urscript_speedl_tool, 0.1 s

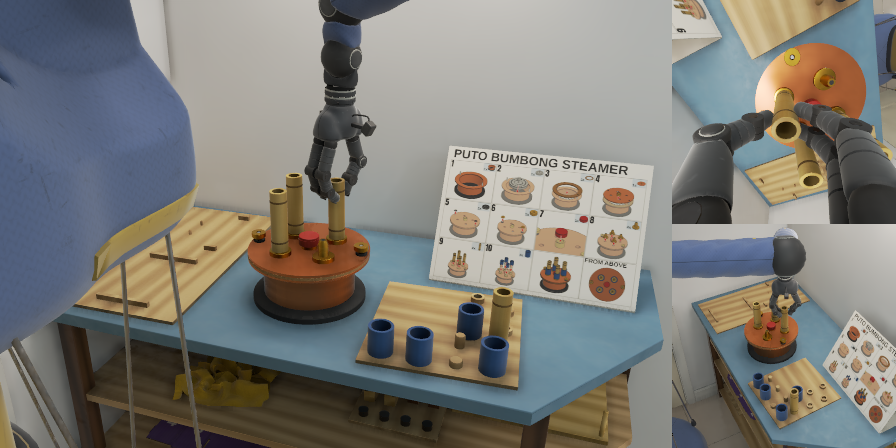R 3 470 1246, -3 100 0, -71 -2 -71, 23, tips 0 -24 176, 15 22 177, -15 21 178. Base. Camera 696, 0 40 92, 100 0 0

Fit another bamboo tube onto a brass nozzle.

speedl(in_tool([0.000, 0.000, 0.000, 0.00, 0.00, 0.00]), a=5)
rq_move(239)
set_thumb([0.000, -0.080, 0.020])
set_index([0.000, 0.040, 0.010])
set_middle([0.000, 0.050, 0.020])
set_base([0.000, 0.000, 0.00])
